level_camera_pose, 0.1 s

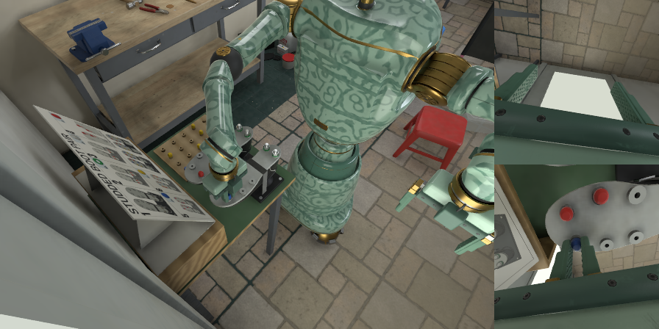R -68 682 378, -1 100 0, 69 1 72, 14. L 344 523 217, 0 100 0, 69 0 -73, 110. Base. Camera 830, -2 82 58, 100 2 0
R483671344499600500569501572014 L586631304500600500569500427110 B500500500

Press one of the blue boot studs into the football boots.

R483670344500600500569500572000
